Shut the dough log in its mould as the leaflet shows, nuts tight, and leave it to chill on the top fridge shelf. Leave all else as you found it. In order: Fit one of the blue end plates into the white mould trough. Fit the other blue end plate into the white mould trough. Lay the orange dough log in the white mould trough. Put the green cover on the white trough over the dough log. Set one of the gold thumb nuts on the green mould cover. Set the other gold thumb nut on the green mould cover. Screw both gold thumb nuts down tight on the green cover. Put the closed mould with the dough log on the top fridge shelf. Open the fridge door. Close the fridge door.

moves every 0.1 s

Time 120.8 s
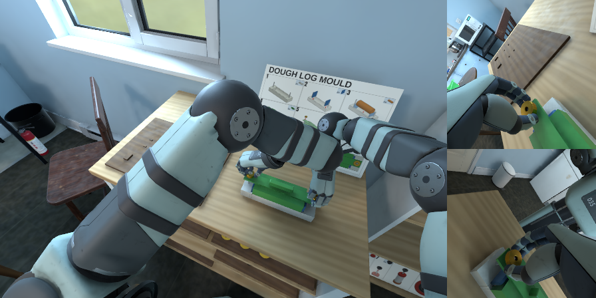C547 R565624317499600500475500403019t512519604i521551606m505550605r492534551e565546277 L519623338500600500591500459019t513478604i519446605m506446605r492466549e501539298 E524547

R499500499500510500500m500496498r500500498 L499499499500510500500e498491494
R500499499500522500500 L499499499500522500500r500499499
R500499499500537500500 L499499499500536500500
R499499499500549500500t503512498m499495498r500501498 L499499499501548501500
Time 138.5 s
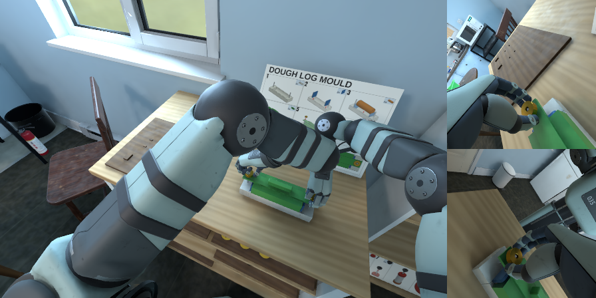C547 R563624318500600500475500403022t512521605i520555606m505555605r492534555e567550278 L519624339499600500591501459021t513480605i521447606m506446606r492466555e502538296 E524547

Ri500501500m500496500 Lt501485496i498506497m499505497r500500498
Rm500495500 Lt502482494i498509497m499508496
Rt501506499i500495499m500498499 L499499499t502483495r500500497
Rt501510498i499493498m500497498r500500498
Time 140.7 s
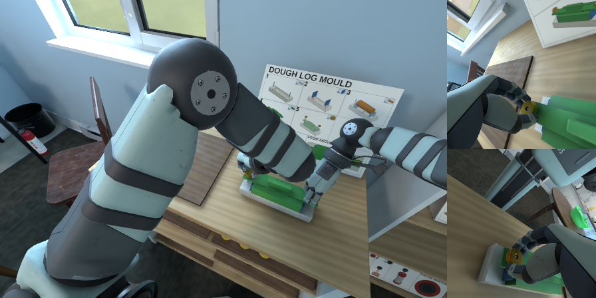C547 R563624318500600500417500444018t511522604i520554605m505552605r492536547e581544270 L519624339500600499540500409018t514478604i520447605m505447605r492464547e490525295 E524547

R499498499500555500500t504516496i499491498 L498498499501555501500
R499498499501555500500i499491497e526478468 L498498499500555500500
R499498499501553500500m499493497 L498498500500552500500e447494519
R499498499500552500500 L498498500500551500500e453497514
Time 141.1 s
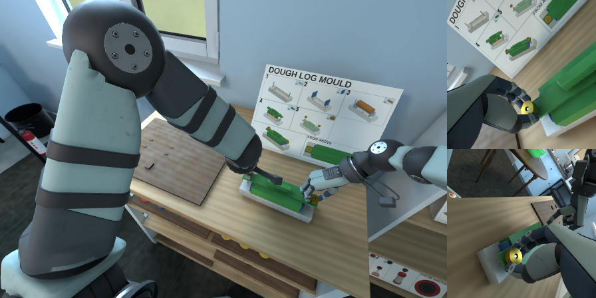C547 R563624318500600500402500521018t512522604i521554605m505552605r492536547e591535257 L519624339499600500463500407018t514477604i520447605m504446605r492464547e470520300 E524547

R499498499500551500500 L498498500500550500500t499484495
R499498499500550500500 L498498500500551500500
R499498500500550499500 L499498501500552500500
R499498500500552499500m500495498 L499498501500553500500
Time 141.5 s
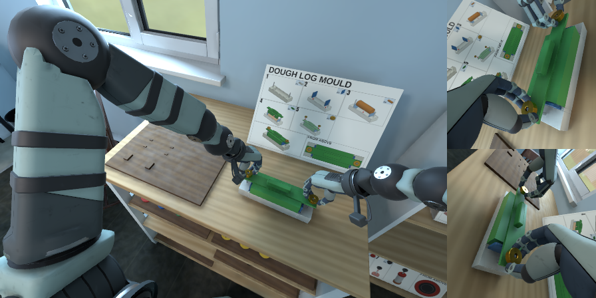C547 R563624318500600499443501582017t512522604i521554605m504551604r492536547e593528249 L519624339499600500410499457018t514477604i520447605m504446605r492464547e453524307 E524547

R499499499501554500500 L499498500500554500500
R499499499501553500500e467487514 L500498499500554500500
R499499500500552499500e470498521 L500498499500553500500t498484495
R499499500500553499500e463503527 L500498498500553500500
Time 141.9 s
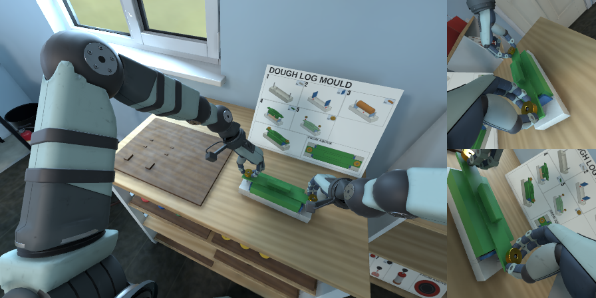C547 R564624318500600499517501598018t512522604i521554605m504551605r492536547e581523253 L519624339500600500406500534018t513477604i520447605m504446605r492464547e455531314 E524547

R499499500500554500500 L501498498500553501500
R498500500500554500500 L501498498500554501500
R498500500500555499500 L501498497500554501500
R498499500500555499500 L501498497500554501500
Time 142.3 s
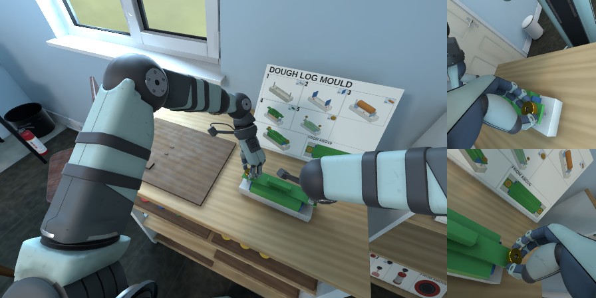C547 R564624318500600500583500556018t511522604i521554605m504551605r492536547e561525264 L519624339500600500459500591018t512478604i520447605m504446605r492464547e469540317 E524547

R498500499500555500500 L502498497500555501500
R499500499500555500500 L502499497500555501500
R498500499500551500500e479536524 L502498496500550501500m501506498
R497500498500539500500t505515496i498490497e488534520 L501498496500540501500
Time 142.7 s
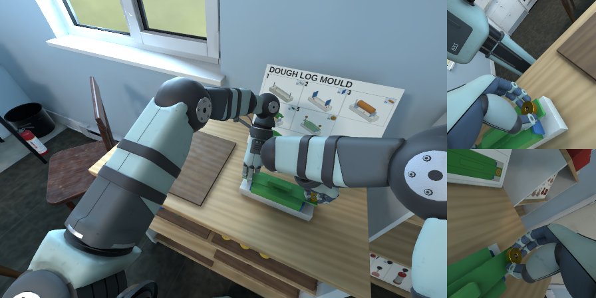C547 R564624318501600500599499490017t511523604i521554605m504552605r492536547e550537273 L519624339500600500528500596018t513478604i520447605m505446605r492464547e485548315 E524547

R497500498500523501500 L501498497501526501500
L501498497501511500500
R498500498500502501500 L501498497501503500500
hold
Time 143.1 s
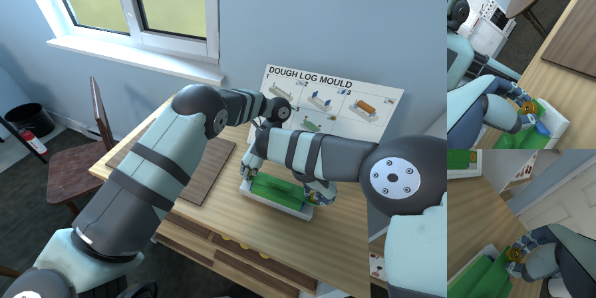C547 R564624318501600501592499462017t513523604i521555606m504552605r492536547e548542276 L519624339500600500557500582018t513478604i520447605m506446605r492464547e490549313 E524547

hold
Rt501508498i498493498m500497499 Lt499491498i499505499m500504499
Rt500501500i500499500m500499500 Lt500499500i500501500m500501500
Rt500499500i500501500m500501500 Lt500501500i500499500m500499500
L501498498500498500500
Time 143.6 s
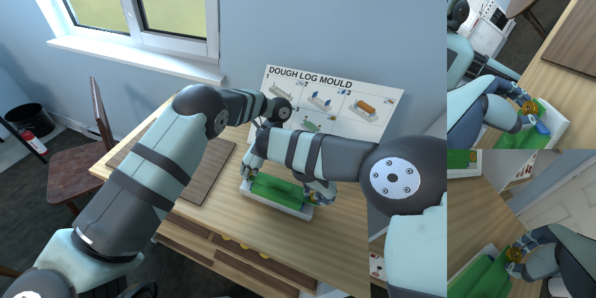C547 R564624318501600500592500462020t513522605i521557606m504553605r492536547e548542276 L519624339500600500557500582021t513479605i520445606m506445606r492464547e490549312 E524547

Rt500499500i500500499m500501500 L500499498t500501500i500499500m500499500
R499500499499498500500t500499500i500500499 L499500498500497500500m500499500
R500500499499488500500t500495500i500504500m500504500e500492496 L499500498500488500500t500504500i499496500m500496500
R500499499500476500500t500494500i499506500m500510500r500499504 L499499499500477500500t500507499i499492499m500493499r500501504
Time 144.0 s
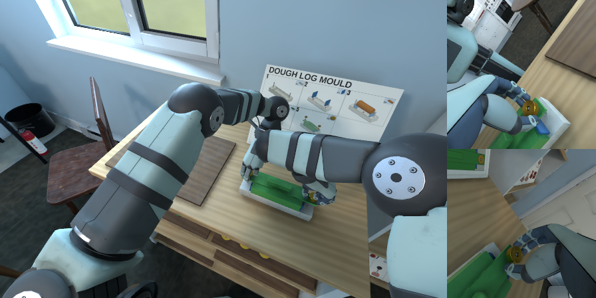C547 R564624318501600499596499473026t513519605i521560605m504556605r492536547e548541276 L519624339500600500546500589027t513482605i520442606m506442606r492464547e488549313 E524547

R500499498501463500500t500496500m501510499 L499499499500462500500t500504499i500494499
R500499498500452501500i499501500m501505500r500499505 L500499498501451499500t500501500r500501505
R500499498500447501500m501500500r500499504 L500499498500446499500r500501504
R499499498501446501500r500499504 L500499499500446499500m499500500r500501504
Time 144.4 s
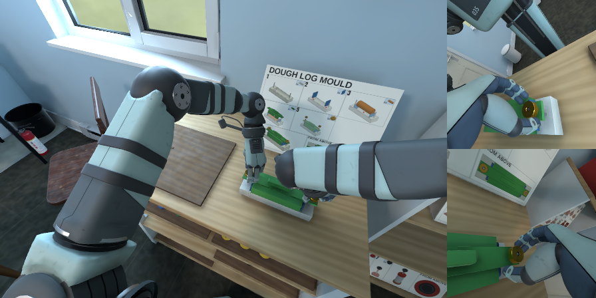C547 R564624318500600499590500543033t513517604i520563606m505563605r492534553e557529268 L519624339500600500476500597034t513484604i520437605m506437605r492466553e475544317 E524547

R500499499501447500500m500499500 L499499499500446499500t500499500
R501498499501447500500 L500499499500446499500e460479496
R501498499500447500500 L500499499500447500500i500501500
R501499499500448501500e543496472 L500499499501448500500
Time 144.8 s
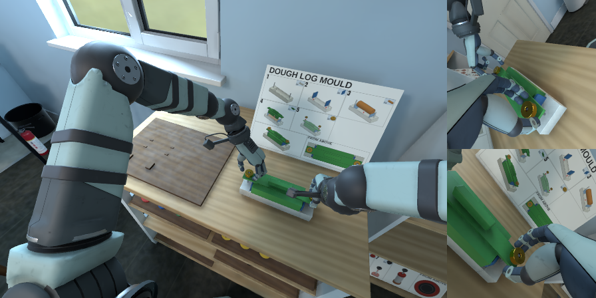C547 R563624318501600499542500591033t513517604i520562606m505563605r492534555e575523257 L519624339499600500419500558033t513484604i520437605m505437605r492466555e459534316 E524547

R502499499500450501500 L500499500501449499500
R501498499501450500500 L500498500501449499500
R501499500501449500500 L500498500500449499500
R502499500500446500500 L501499500500447499500
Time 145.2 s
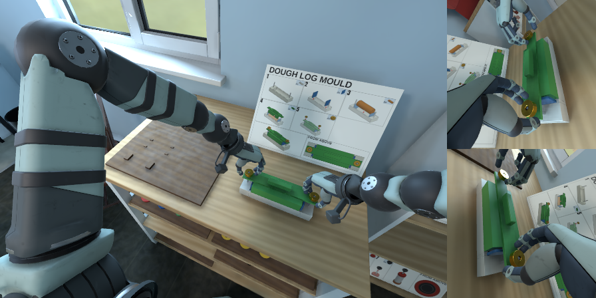C547 R563624318501600500460500592033t513517604i520562606m505562605r492534555e591526249 L519623339500600499403499476033t513484604i520438605m505437605r492466555e451526310 E524547

R502500500500446500500 L501500500501447499500
R501500499500447501500 L500499499501447500500e533485484
R500500499500448500500 L500499499501448499500e536494490
R500499499500447500500 L501499499501448499500e539503496
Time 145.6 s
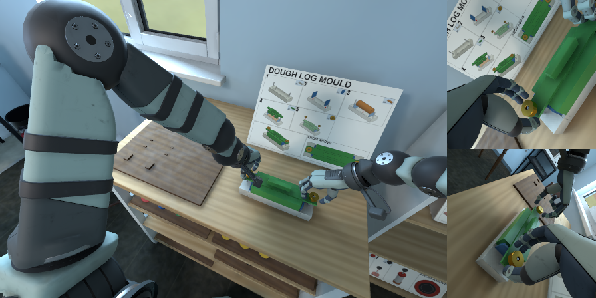C547 R563624318500600500407500536033t513517604i520562606m505562605r492534555e594533253 L518624339500600500448500415033t513484604i520438605m505437605r492466555e461521304 E524547

R499500499500447500500 L501499499500447499500
R499500499500447500500 L501499500500446499500
R499500498500446500500 L501500499500444500500
R499500498499446500500 L500500498500444500500e547521492
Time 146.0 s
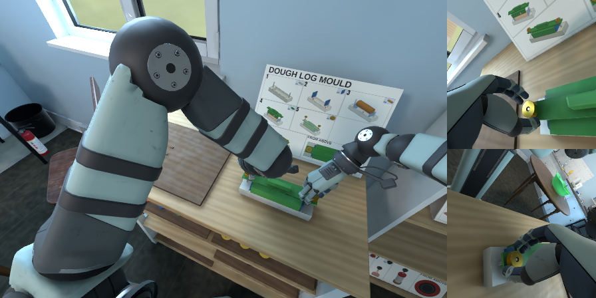C547 R563624318500600501409500459033t513517604i520562606m505562605r492534555e585541266 L518623340500600500524500403033t513484604i520438605m505437605r492466555e482523299 E524547

R499500498499446499500 L500500498500444500500
R498500499500446499500 L499501498500444499500
R498499499500452500500 L499501498500451499500
R499499498500463500500 L500500498500462500500e526523494
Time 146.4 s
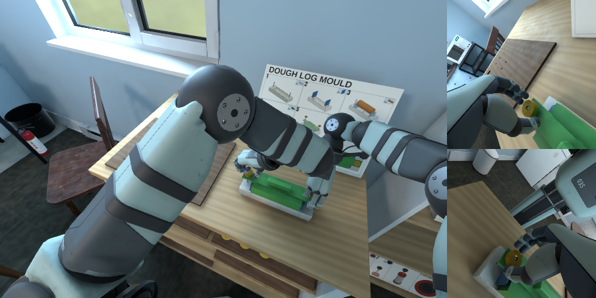C547 R563624318500600500461500408033t513517604i520562606m505562605r492534555e571548276 L519623339500600500585500447033t513484604i520438605m505437605r492466555e497534297 E524547

R499499498500477500500 L500499498500477500500
R499499498500490499500 L500499498500490500500
hold
hold
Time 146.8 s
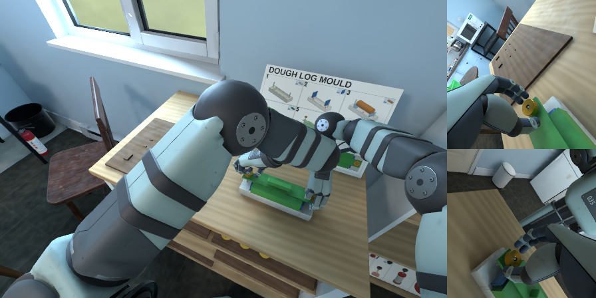C547 R563624318500600500475500403033t513516605i520562606m505562605r492534555e567549278 L519623339500600500592500460033t513484604i520438605m505437605r492466555e502538296 E524547

hold
hold
R500500500500500501500t500502500i500498500m500498500 L499500500t500499500i500501500m500501500
R500500502t500505500i500494500m500495500 L498501501t500495500i500504500m500504500
Rm500495500 Lm500504500
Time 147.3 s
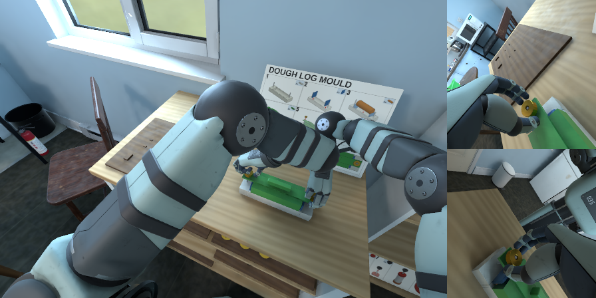C547 R564624319500600500475500403027t513519605i520559606m505559605r492534555e567550278 L519624340500600500592500460028t513481604i520441605m505440605r492466555e502538296 E524547

Rt499505500i500494500m500495500 L499500500t500496500i500504500m500504500
Rt499504500i500494500m500495500 Lt500496500i500504500m500504500
Rt500499500i500494500m500495500 Lt500496500i500504500m500504500
Ri500499500m500495500 Lt500501500i500504500m500504500
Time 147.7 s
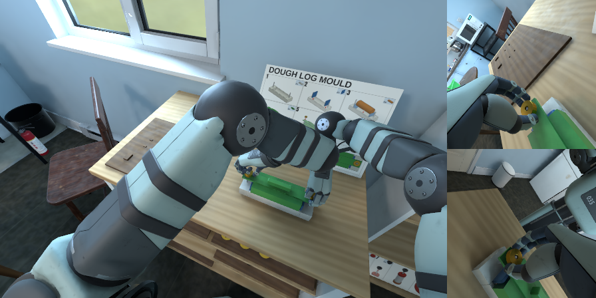C547 R563624319500600500475500403022t513520605i520554606m505554606r492534555e567550278 L519624340500600500592500460021t513478605i520444605m505444605r492466555e502538296 E524547

Rt500504499i500497499m500499499 Lt500498500i499500500m500501500
Rt500511497i499495498m500498498r500500499 Lt500491498i499502499m500502499r500500499
Rt501517496i499492498m500495498r500500497 Lt501485496i499505499m500505498r500500497
Ri499491497 Lt501484495i499506498m500506497
Rm499494498r500500498 Li499508498m500508497r500500498
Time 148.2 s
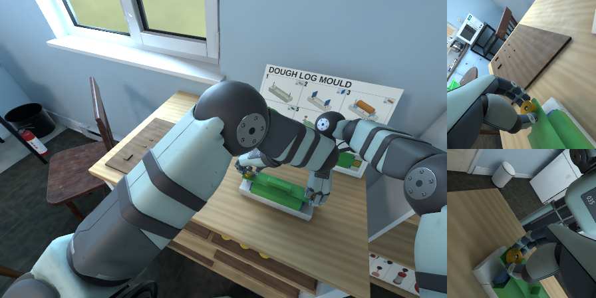C547 R563624319499600500475500403019t512522604i521554606m506553605r492534553e567550278 L519624340500600500592500460019t513476604i520445605m505444605r492466553e502538296 E524547

Rt502514496r500500498 Lt501485496r500500498
Rr500500498 Lr500500498
R499499499500504500500t502515496r500500498 L498499499500504499500r500500498
R499499499500514500500 L499499499500514499500
R499499498500526500500r500500498 L499499499500526500500r500500498
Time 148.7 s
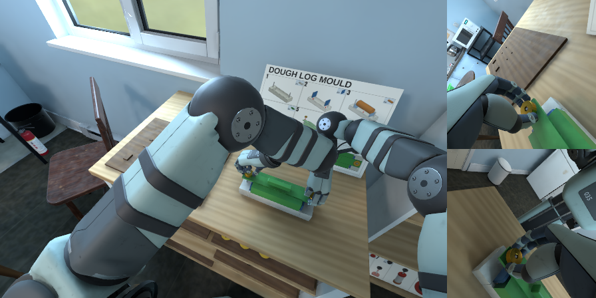C547 R563624319499600500466500406018t512522604i521554606m505553605r492534550e569550277 L519624339500600500588500452018t514477604i520446605m505445605r492466550e500536296 E524547

R499499498500540500500t502512497i498492498m501497498 L499499499500540501500
R500499498500550500500t503512497r500501498 L499499499501551501500
R500499499500554500500t504513497i497491498m500496499 L498499499501554500500t499484495i499506498r500499499
R499499499499555500500t505515496i497490497m500494498 L498499499500555500500
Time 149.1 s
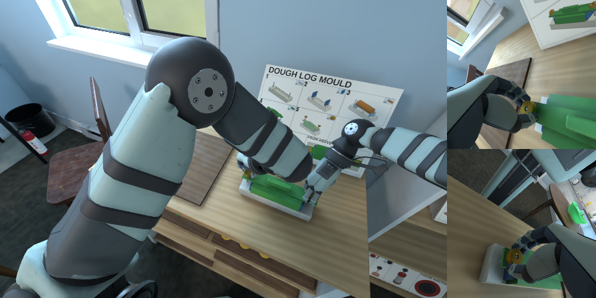C547 R563624319500600500414500448018t510523604i521554606m505554605r492535548e582545270 L519624340500600500537500407018t514477604i520446605m505445605r492466548e489525296 E524547

R499499499499555500500t505516496m500493498r500501499 L498499500500555500500
R499499499500555500500e528481467 L498499500500554500500
R499498499500552500500r500501499 L498499500501552500500r500499499e450495516
R499498499500550500500 L498499501501551501500e455498513
